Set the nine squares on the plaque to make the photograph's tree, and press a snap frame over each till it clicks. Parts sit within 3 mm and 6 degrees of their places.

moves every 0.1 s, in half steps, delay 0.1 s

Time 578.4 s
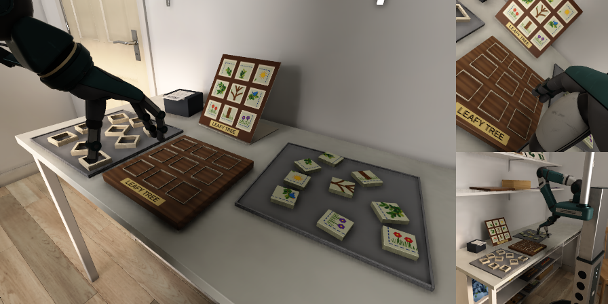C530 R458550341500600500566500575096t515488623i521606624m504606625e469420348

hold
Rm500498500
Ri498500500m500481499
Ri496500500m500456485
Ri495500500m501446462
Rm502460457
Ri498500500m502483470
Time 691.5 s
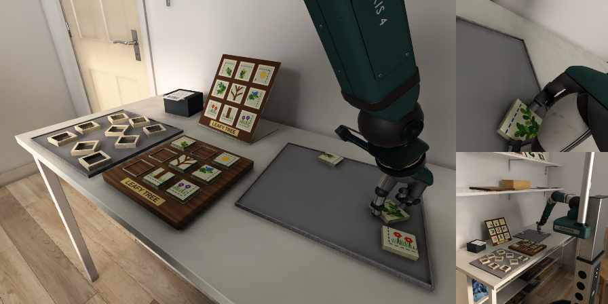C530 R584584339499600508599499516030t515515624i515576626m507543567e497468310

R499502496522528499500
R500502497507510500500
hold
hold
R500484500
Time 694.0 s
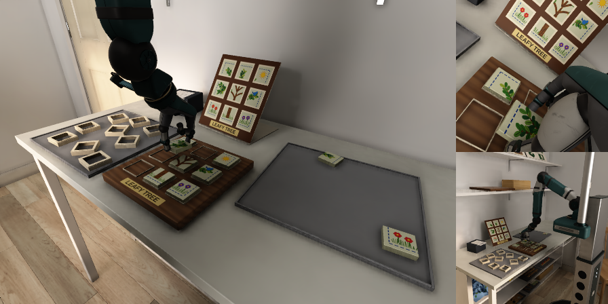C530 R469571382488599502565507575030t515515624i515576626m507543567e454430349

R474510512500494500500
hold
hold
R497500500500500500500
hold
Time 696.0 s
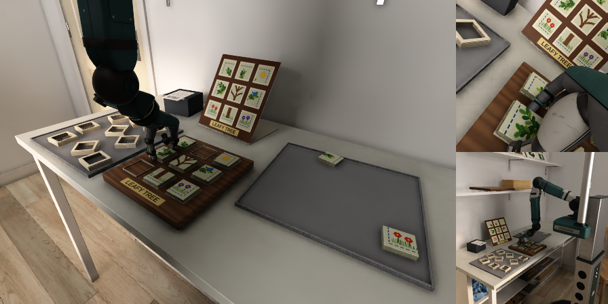C530 R460579386490599508560500580030t515514624i515576626m507543567e451440356

R500502500t500503500i500498500
R500504500t500499500i500499500
R500502500t500498500i500502500
R500500500t500496500i500504500
R499496498t500492500i500510500m500500502
R499488498t500494500m500500504
R500478500t500498500i500505500m500500505
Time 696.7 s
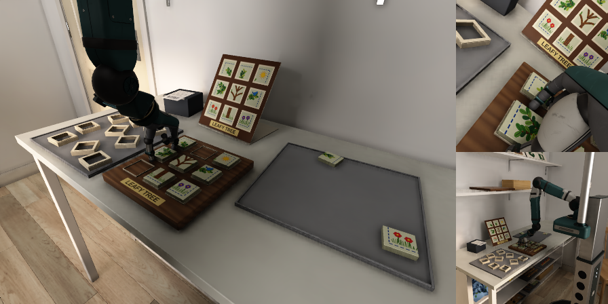C530 R460579386489599508560500580040t514508624i515583626m507543569e451440356

R506468501i500501500m500500504
R533462500499504498500
R567462503498510497500m500500502
R606468505496514495500
R636474506495514494500
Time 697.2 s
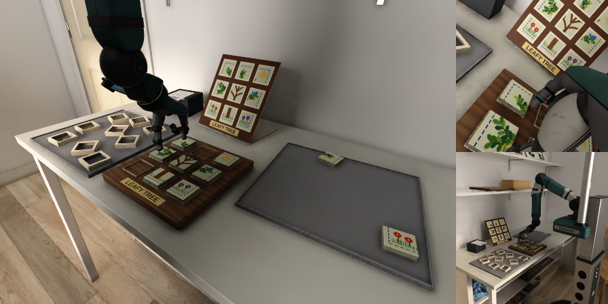C530 R469571387491599508564500577042t515507624i515586626m507543574e453432351

R654484505492514493500
R658492504492514493500
R660498503494512492500
R660498503493508490500
R661500502491506492500
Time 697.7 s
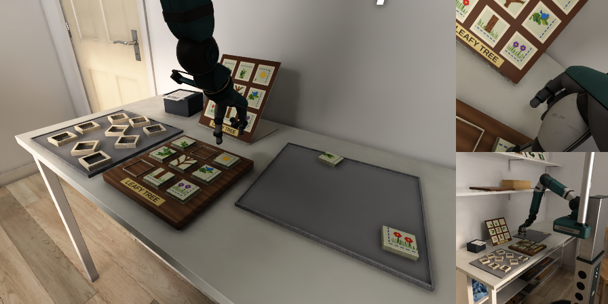C530 R508568388498600502572500569042t514507624i515586626m507543574e466433342

R661500502492506493500
R660506503494504492500
R661512505494502492500
R661526505494502492500
R652536504494500492500
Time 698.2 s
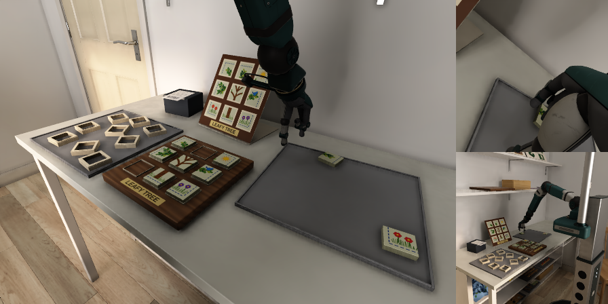C530 R549569389503600495575501566042t514508624i515586626m507543574e480447336

R626548501494500492500
R594550502
R550536503499500496500
hold
R503502500
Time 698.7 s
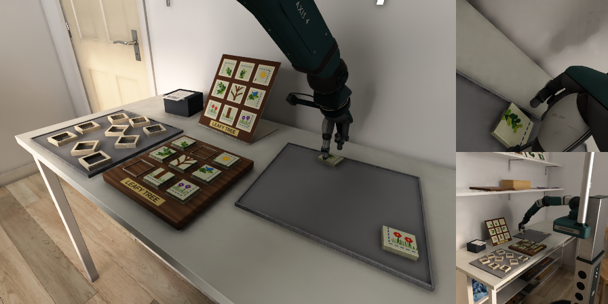C530 R573579390506599491575501566042t514508624i515586626m507543574e487479332

hold
R500502500
Rt500505500i500497500
R498508501
R498516501499498498500i500497500
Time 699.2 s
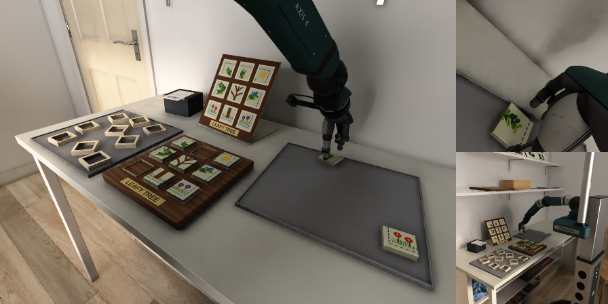C530 R573579390507599491575500566039t515510624i515584626m507543574e487479332

R500522500t500503500i500496500
R500522500t500503500i500496500
Rt500503500i500496500
Rt500504500i500500499
R499504498t501504500
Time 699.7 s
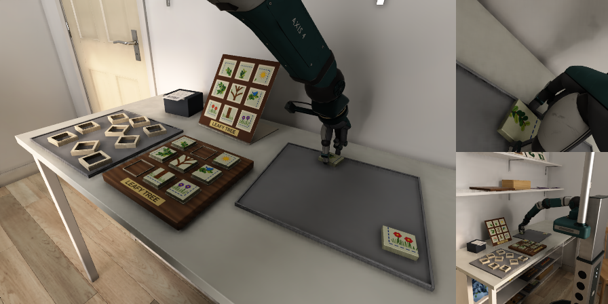C530 R573583390508599491575500567033t514514624i515581626m507543574e487484332

Rt501501500i501497500
Rt501503500i501494500m500500497
hold
Rm500500497
R497502500m500500497
R497498500m500500497
